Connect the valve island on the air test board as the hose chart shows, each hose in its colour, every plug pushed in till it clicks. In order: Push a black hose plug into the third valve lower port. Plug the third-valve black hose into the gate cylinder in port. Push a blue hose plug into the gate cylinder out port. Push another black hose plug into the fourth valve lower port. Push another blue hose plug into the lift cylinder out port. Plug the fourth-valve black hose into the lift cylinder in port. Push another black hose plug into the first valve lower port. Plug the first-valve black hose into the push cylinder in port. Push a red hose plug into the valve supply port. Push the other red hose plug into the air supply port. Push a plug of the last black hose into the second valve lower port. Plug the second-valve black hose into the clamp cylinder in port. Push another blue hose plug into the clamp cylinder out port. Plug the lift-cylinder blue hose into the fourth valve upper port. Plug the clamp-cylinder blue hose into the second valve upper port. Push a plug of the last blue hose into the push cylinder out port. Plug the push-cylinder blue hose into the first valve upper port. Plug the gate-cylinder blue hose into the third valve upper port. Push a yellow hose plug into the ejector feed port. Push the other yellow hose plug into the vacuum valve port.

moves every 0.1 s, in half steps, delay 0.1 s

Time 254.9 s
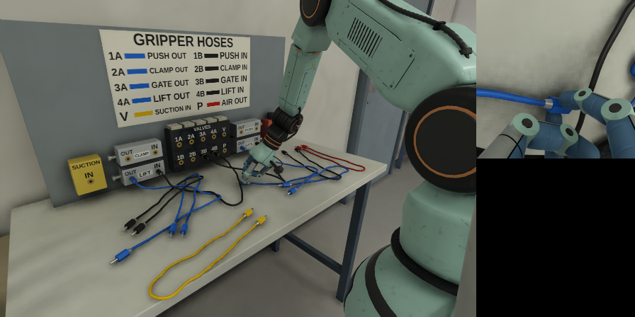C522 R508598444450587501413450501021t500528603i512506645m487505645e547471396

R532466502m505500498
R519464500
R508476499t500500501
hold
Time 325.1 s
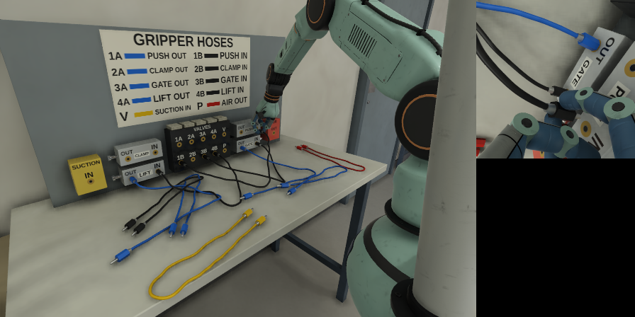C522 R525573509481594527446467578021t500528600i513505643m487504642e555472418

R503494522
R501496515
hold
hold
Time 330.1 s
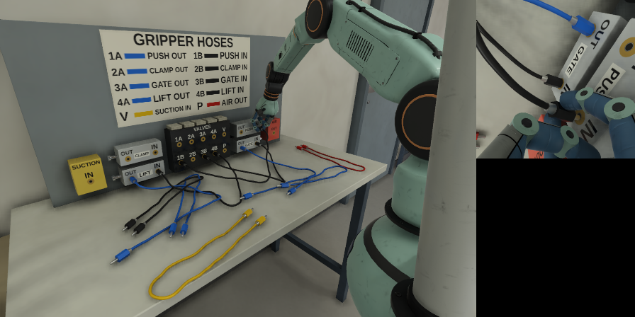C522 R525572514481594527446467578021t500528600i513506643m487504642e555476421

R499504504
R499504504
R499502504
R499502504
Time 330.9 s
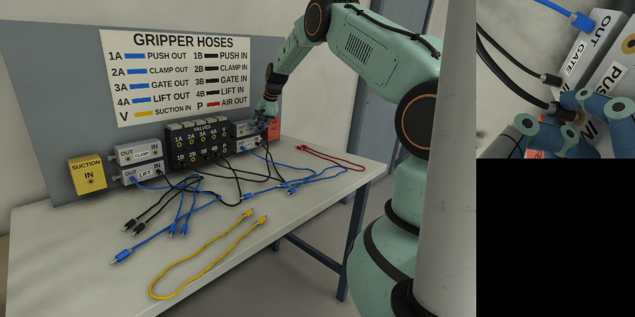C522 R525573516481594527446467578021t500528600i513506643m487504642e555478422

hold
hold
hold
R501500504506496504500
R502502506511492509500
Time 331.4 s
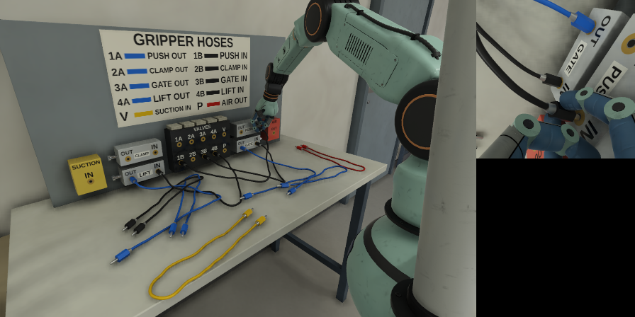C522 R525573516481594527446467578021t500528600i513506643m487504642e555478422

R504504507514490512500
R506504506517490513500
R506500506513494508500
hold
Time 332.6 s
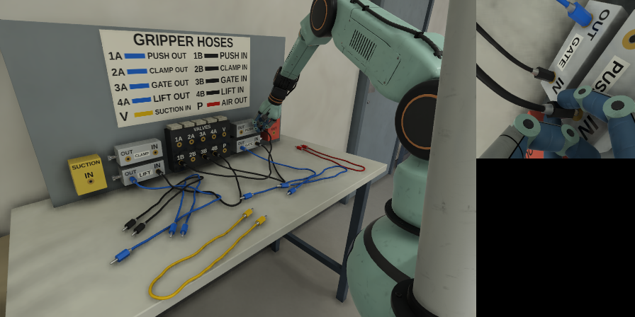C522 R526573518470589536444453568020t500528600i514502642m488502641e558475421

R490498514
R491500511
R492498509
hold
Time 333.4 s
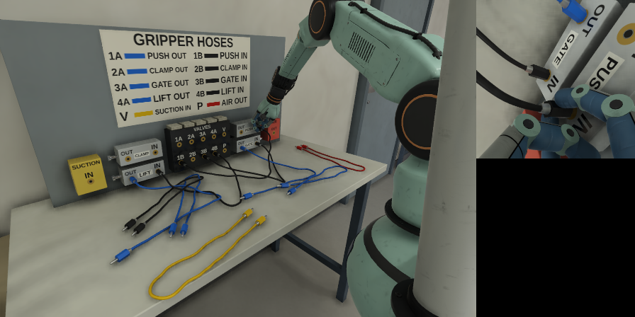C522 R525573519470588536444453568020t500528600i513500642m488500641e558476422

hold
Rt500499499i506504499m494504499
hold
Rt500500501i506504499m494504499
R500502500i506504498m494504498
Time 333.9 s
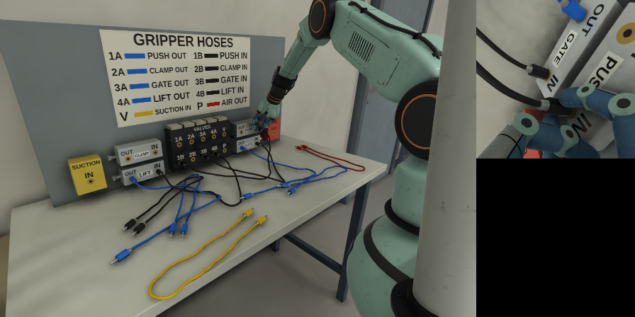C522 R525573520470588536444453568025t500527599i518504641m484504640e558476422

Ri506506503m494506504
Rt500501502i501505504m499504504
Ri496502503m503502503
Ri496501502m503501502
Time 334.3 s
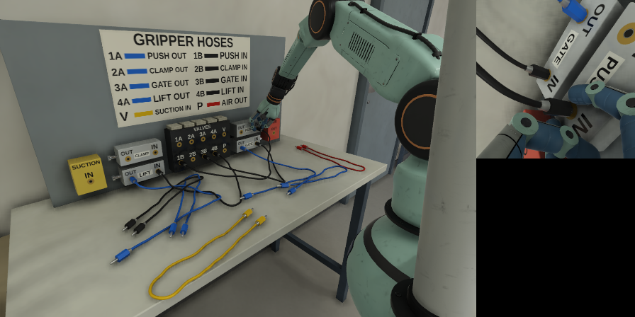C522 R525573520470588536444453569035t500528602i522510643m479509643e558476422

Ri497501502m500502502
Ri500502503m499502503
Rm499501502
Ri501503503
R501500497i501503502m500501501
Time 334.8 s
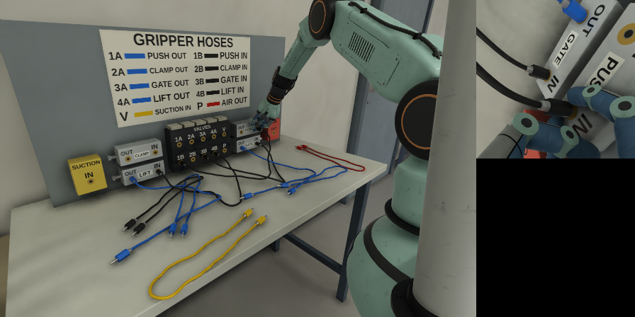C522 R525573519470588536444453568033t500529602i520511646m480511646e558476422

R508500491i501504502m499501501
R514500485i501503500
R517498482499500498500i500499499m500499500
R512498486i499498498m501500500
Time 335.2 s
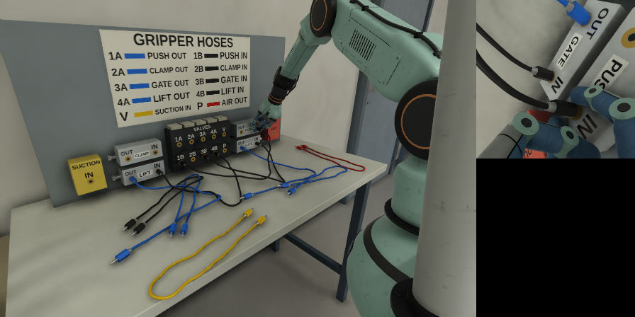C522 R526573518470588536444453568036t500529602i521514648m480512647e558474421

Ri499498499
hold
Ri497498500m503498500
Ri494496501m506496501
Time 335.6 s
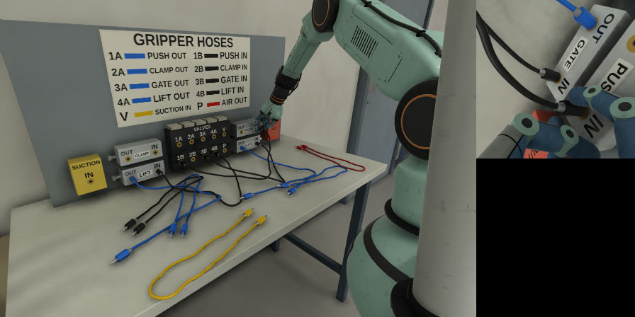C522 R528573516471589536444454569034t500529602i520512647m480512647e559473420

Ri494496501m506496501
Ri493495500m507496500
Ri493495499m509495498
Ri492494498m510494497
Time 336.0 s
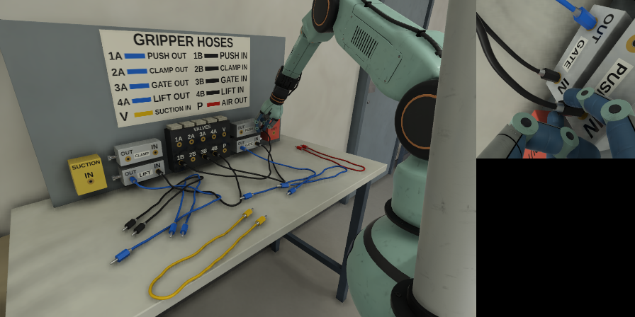C522 R528573516471589536444454569025t500529602i515509649m487508648e559473420

Ri491494497m510494496
Rm510495496
Ri490496497m509497496
hold
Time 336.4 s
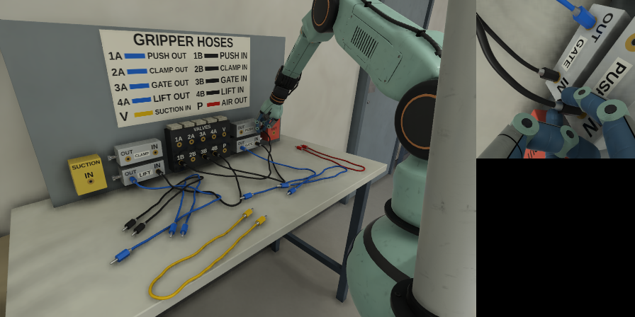C522 R528573516471589536444454569023t500529602i515507649m489505648e559473420

hold
Ri498498499m498501499
Ri501500499m494504499
Ri504502499m494504499
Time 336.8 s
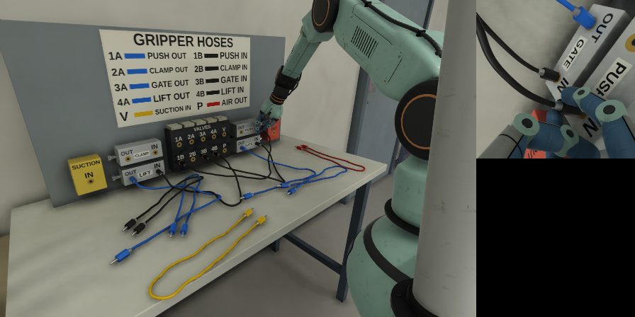C522 R528573516471589536444454569024t500529602i515507650m487506648e559473420

Ri506503499m493504500
Ri507504500m496502501
Ri503502500
Ri500502499m500501500
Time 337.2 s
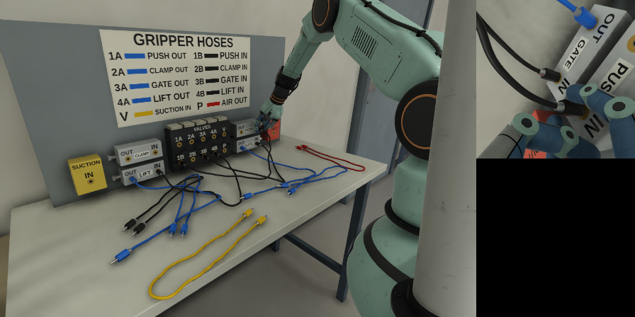C522 R528573516471589535444454569033t500529602i521510649m481510648e559473420

Ri498501498m500501499
hold
hold
R506500492
R512500486
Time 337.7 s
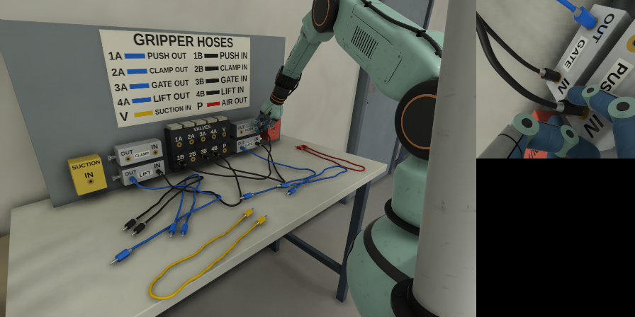C522 R528573515471589535444454569033t500529602i520511647m480511647e559473420

R509500489
hold
hold
hold
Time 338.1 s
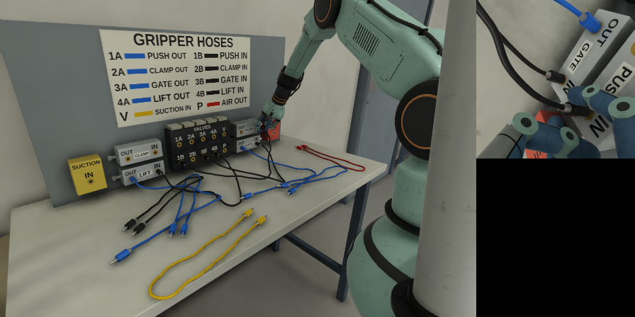C522 R529573514471589536444454569033t500529602i520511647m480511647e559471419

Ri492496499m507496500
Ri493497501m506497501
Ri493496500m507496500
Ri492495499m508495499
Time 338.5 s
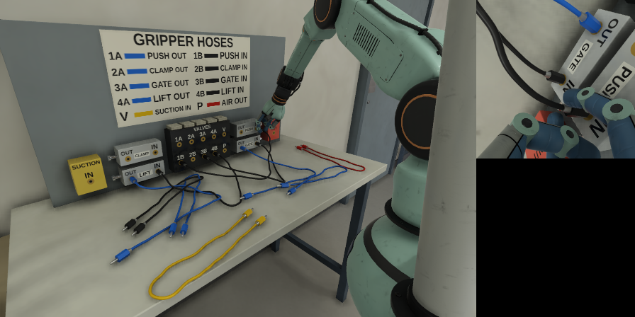C522 R529573514471589536444454569026t500529602i514508648m485509648e559471419

Ri492495497m509495497
Ri490494496m507496498
Ri489494495m508496497
Ri488495495m511495495
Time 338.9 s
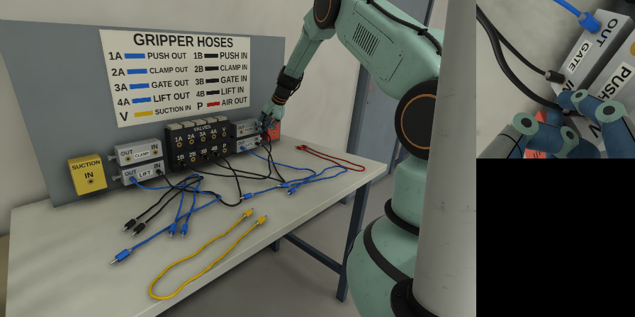C522 R529573514471589536444454569018t500529602i510505647m490505647e559471419

Rt500499499i487495493m513495494
Rt500499498i485495492m515496493
Ri484496492m516497492
Ri484498492
hold
R496498506
R490494509
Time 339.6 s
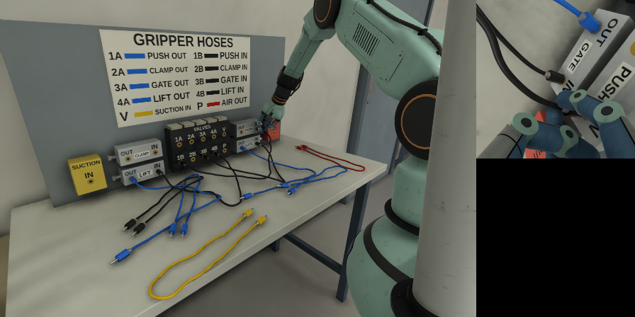C522 R529573514471589536444454569016t500528600i510504648m491504647e559471419

R487492513
R486492515
R487494517t500500498i492504498m506505498
R485494518i489507497m508509498
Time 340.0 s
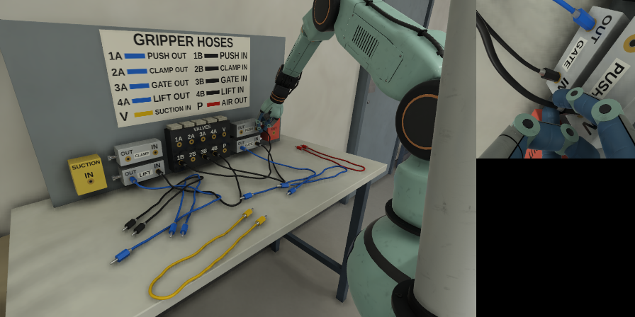C522 R528572515471589535443455569015t500528600i510499646m491498646e559472420

R485496520t500500499i488506497m508509498
R487498519t500500501i487506497m508508499
R487500517i487506497m508509500
R486502515t500500502m507509502
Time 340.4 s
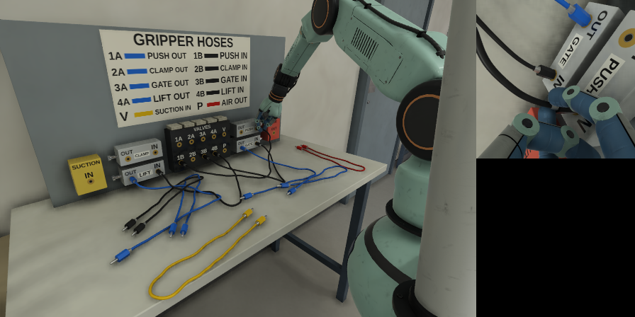C522 R527571517471589535443455569018t500528599i510494644m490495644e558474421

R485502513
R485500511
R487496511
R490494509
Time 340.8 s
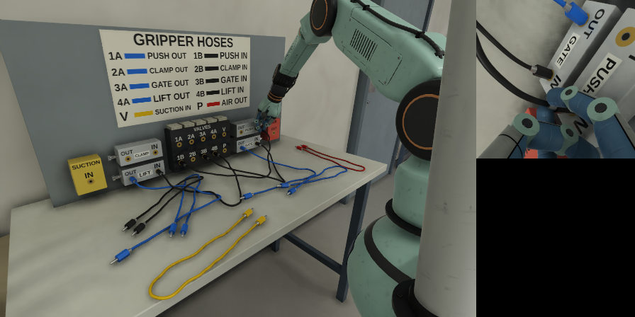C522 R526571518471589535443455569018t500528601i509493644m490494645e558475421

hold
hold
R500498500
R510502491
R514504485m506510499
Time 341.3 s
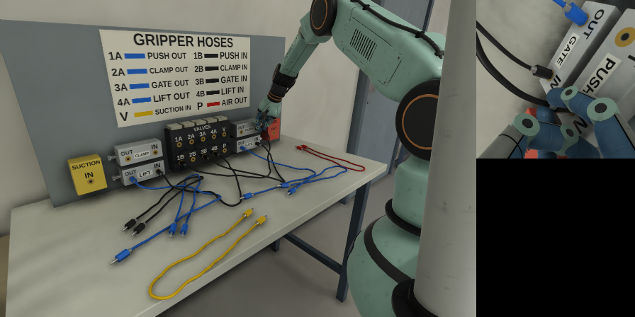C522 R526571517471589535444455569017t500528601i509495645m489495646e558474421

R514504485m507509497
R509504489i488501495m509508496
Rt500500501i488500495m515504494
Ri488500496m518500492
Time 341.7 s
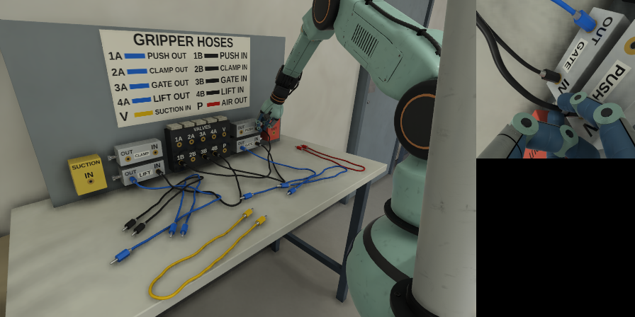C522 R528572514471589536444454569019t500528601i508507648m488508648e559471419

Rt500500498i488500495m517498492
Ri506503500m505506497
Ri506503500m498509499
Ri507503500m497508499
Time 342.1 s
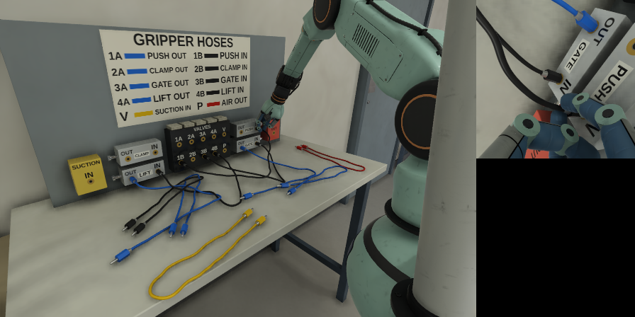C522 R528572514471589535444454569022t500528600i510510649m489511648e559471419

Ri506503499m494506500
Rt500500501i504502500m489504502
Ri501501500m487500503
Rt500500502m494496502
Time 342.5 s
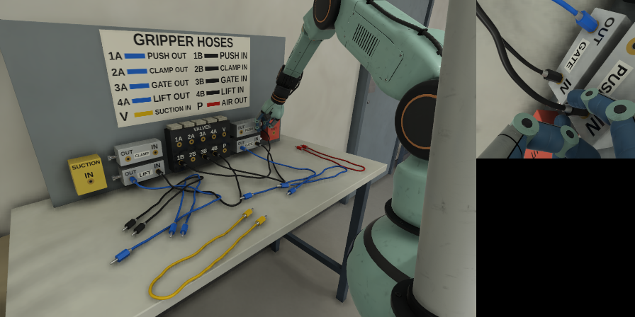C522 R528572514471589536444454569033t500528599i517513648m484517647e559471419

Rt500500502i501499499m500495499
Ri502498499m504496498
hold
hold
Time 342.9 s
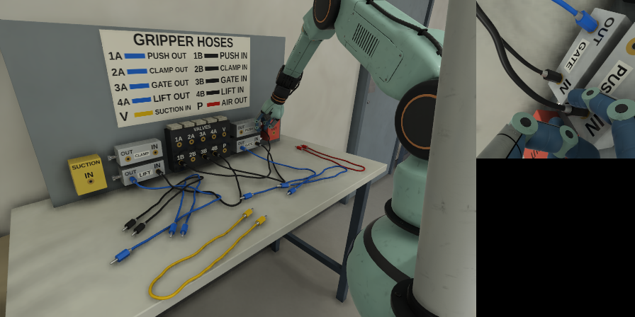C522 R528572514471589536444454569034t500528602i518512647m479513648e559471419

Ri501500499
Rm500499499
R504496499
R523482493i501500500
R546468487499502498500
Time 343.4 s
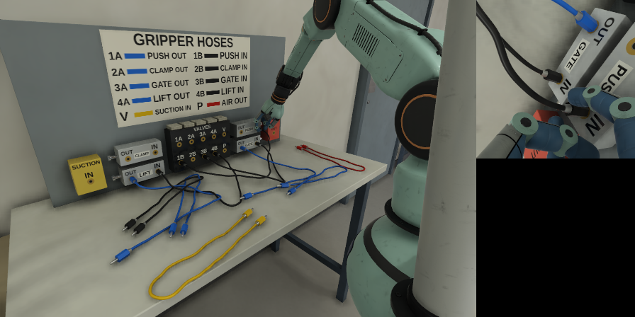C522 R529572514471589536444454569033t500528602i519512646m480511647e559471419

R572462495497504497500
R589468509495506497500
R597480532494506496500
R598492548494506496500
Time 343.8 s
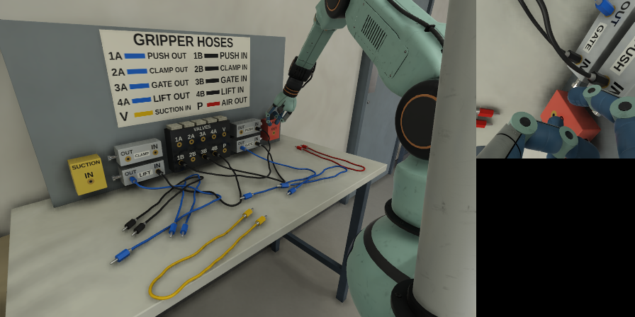C522 R543565513473590535445456571033t500528602i520512646m480511646e566465416

R595510553496504495500
R591524554496504493500
R574546545494502494500
R556566536494500496500
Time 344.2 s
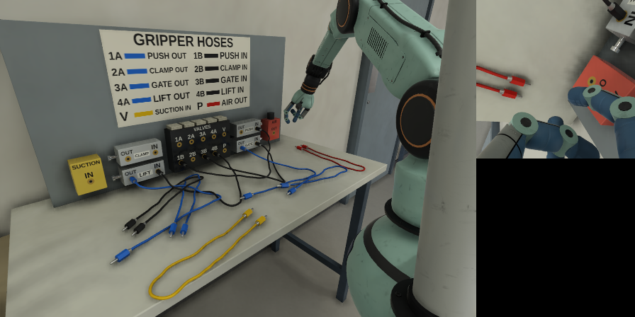C522 R565566524478592532446461575033t500528602i520512646m480511646e575475424

R537570524495500497500
R521564512
R508538506
hold
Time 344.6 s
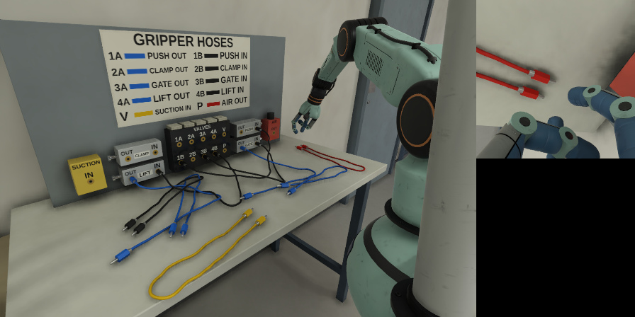C522 R574581529479594528445466576033t500528602i520512646m480511646e580490431

R500500500
hold
R502504499
R506526500499502498500
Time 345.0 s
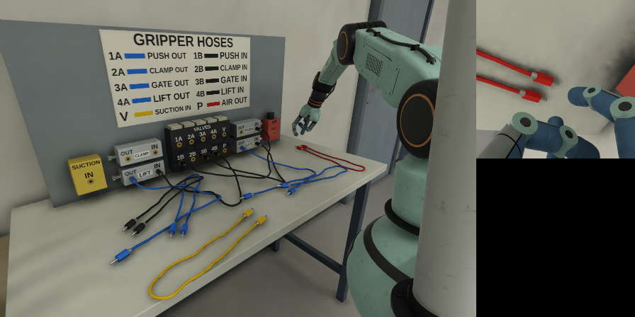C522 R574582529480594528445465576033t500528602i520512646m480511646e580491431

R513552500497504499500
R513562500500504500500
R511560501500504500500
R506546500
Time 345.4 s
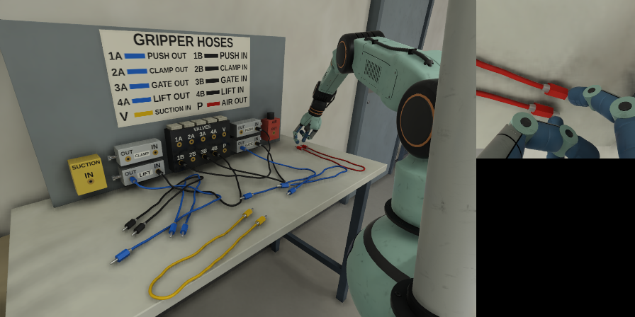C522 R577593529481594528447466578033t500528602i520512646m480511646e581497433

R502534499
R500518500
hold
hold
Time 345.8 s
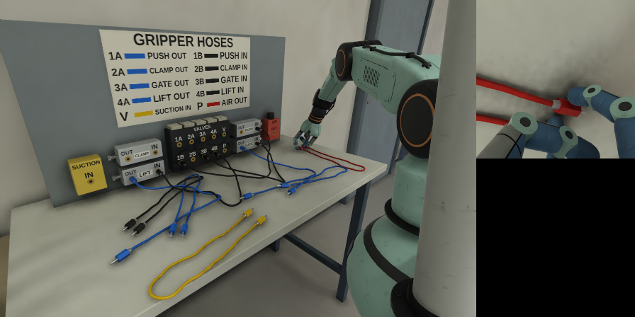C522 R577599529481594528447466578033t500528602i520512646m480511646e581502434

hold
R500502500
R500506500
R500508500
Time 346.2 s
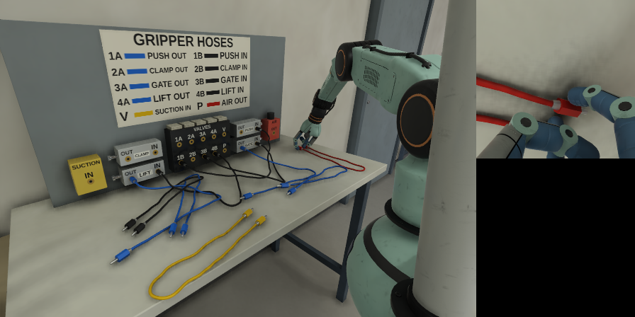C522 R577599529481594528447466578033t500528602i520512646m480511646e581502434

R500500500m500500501
Rm499501501
Rm499501501
hold
hold
